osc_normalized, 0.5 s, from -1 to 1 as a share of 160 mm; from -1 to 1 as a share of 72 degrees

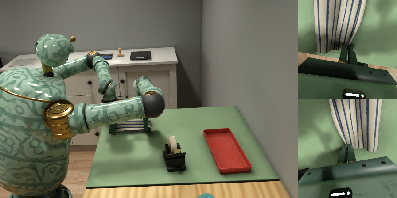R 532 -111 23, 0 -2 -100, 51 86 -2, 5. L 397 -30 24, 0 -1 -100, -51 -86 0, 5. Base. Camera -72 -1230 738, 45 80 -41, 86 -51 -5

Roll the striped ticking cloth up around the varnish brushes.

[0.176, 0.275, 0.198, -0.182, 0.099, 0.000, 0.98, 0.171, 0.282, 0.197, -0.174, 0.106, 0.002, 0.97, 0.000, 0.000, 0.000]
